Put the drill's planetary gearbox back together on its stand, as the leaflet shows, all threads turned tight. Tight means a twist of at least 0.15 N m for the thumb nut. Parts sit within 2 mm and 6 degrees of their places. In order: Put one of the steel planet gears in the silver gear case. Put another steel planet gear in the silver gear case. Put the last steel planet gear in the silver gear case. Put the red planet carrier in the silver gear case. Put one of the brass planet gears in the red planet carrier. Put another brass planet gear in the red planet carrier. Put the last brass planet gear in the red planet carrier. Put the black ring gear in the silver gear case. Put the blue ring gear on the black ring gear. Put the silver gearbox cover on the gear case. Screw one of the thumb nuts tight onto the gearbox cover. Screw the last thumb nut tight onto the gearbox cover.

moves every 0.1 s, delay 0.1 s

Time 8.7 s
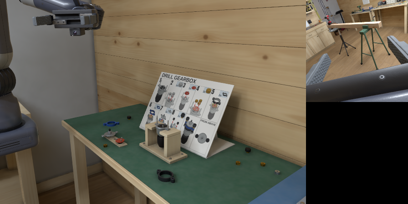C516 R443497416487507401401501513110e374458482

hold
B502497500
B505489498
B511479496
B516468495
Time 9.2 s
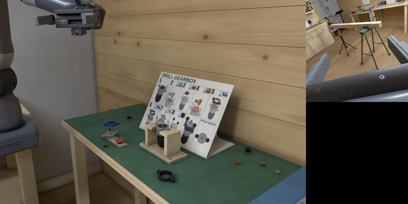C516 R446497414487507401401501513110e379458480

B521459494
B524451492
B526447491
B528444491
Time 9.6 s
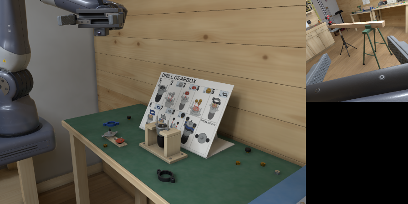C516 R467497403485507401401501516110e400458470

B529442490
B528444490
B526447491
B524452493
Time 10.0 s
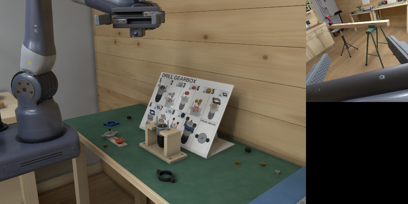C516 R491497389482507402402501518110e425458459

B521457493
B517466494
B512476496
B507487498
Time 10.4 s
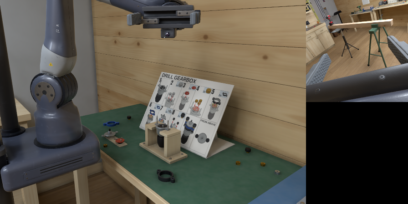C516 R505498380480507402402501520110e441458451

hold
hold
hold
hold
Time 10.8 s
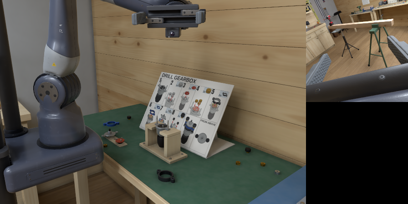C516 R506497380480507402402501520110e442458450

hold
hold
hold
R500502500
R500508500e500508500
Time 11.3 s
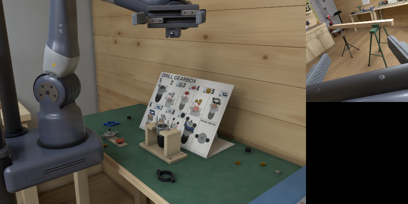C516 R506498380480507402402501520110e442458450

R500514500e499516500
R499519500e499521500
R499523500e501521500
R500526500e503521500
